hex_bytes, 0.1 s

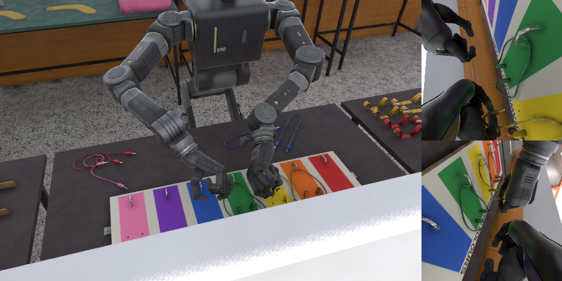R -5 662 532, 4 71 -71, 100 0 5, 13, tips 18 27 106, 18 67 108, 7 44 74, -10 40 66, -22 39 59. L 163 676 566, 55 58 -61, 71 6 70, 0, tips 17 -34 106, 19 -55 108, 7 -44 67, -10 -41 59, -22 -41 54. Base. Camera 748, -1 65 76, 100 1 0

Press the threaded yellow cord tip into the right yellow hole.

800800800800800800DEB80080080080080080080080080080080080080080080084081983681A7C4842FFF800800800800800800800800800800800800800800800800800800
